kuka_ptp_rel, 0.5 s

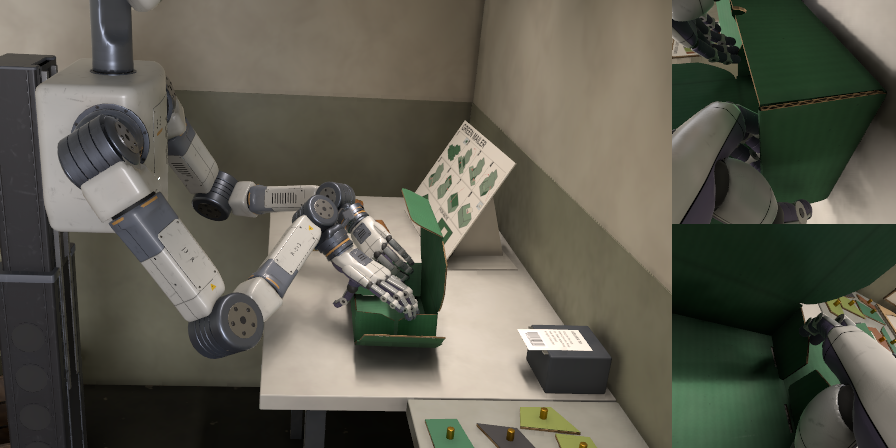R joints 34 9 -56 100 -15 -107 78, 543 -57 44, 15 -9 -98, 83 -53 18, 96, tips 15 -37 106, 21 129 107, 4 130 108, -12 131 105, -31 125 84. L joints 22 31 -30 99 57 -44 -83, 612 124 49, 77 -4 -63, 2 100 -3, 39, tips 16 -19 125, 21 -76 126, 4 -70 125, -13 -71 122, -28 -73 109. Torso joints 693. Base. Camera 349 -1442 745, 7 93 -35, 100 -6 5

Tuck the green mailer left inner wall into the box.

R: PTP_REL {A1 -0.02, A2 0.00, A3 -0.03, A4 0.07, A5 -0.04, A6 -0.05, A7 0.01}
R: SET_thumb({thumb_x 0.1, thumb_y 0.7, thumb_z -0.1})
L: PTP_REL {A1 4.87, A2 -0.81, A3 -1.79, A4 -4.28, A5 3.65, A6 -10.61, A7 5.39}
L: GRIP(31.4)
L: SET_thumb({thumb_x 0.1, thumb_y -1.0, thumb_z -0.2})
L: SET_index({index_x 1.0, index_y 5.8, index_z -1.2})
